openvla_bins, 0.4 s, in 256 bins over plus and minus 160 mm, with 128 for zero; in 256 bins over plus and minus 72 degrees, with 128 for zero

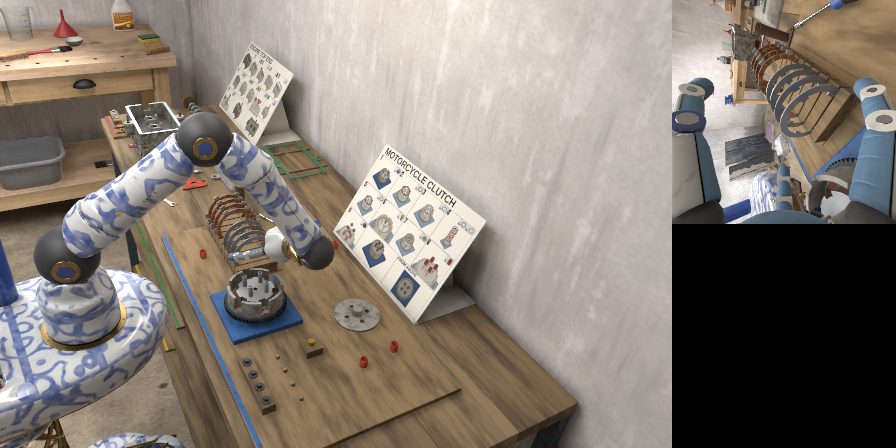R -179 34 1337, -56 -10 83, -5 100 8, 142, tips 0 -88 143, 76 44 143, -77 44 143. Base. Camera 919, 7 -83 -56

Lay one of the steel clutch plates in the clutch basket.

114 136 157 129 128 129 255 128 128 128 128 128 128 128 128 128 128 128 128
